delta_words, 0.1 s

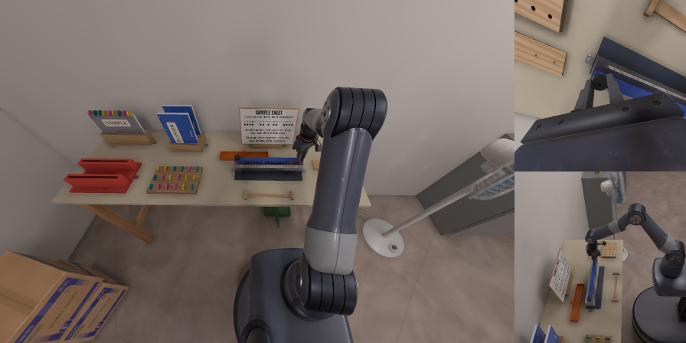R 214 616 568, 0 100 1, -77 0 -63, 26. Base. Head 0 52. Camera 723, 0 79 61, 100 0 0

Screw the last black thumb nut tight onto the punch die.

R right 1 near 2 tipnear 1 cw 26 close 9 B500500500 E499500
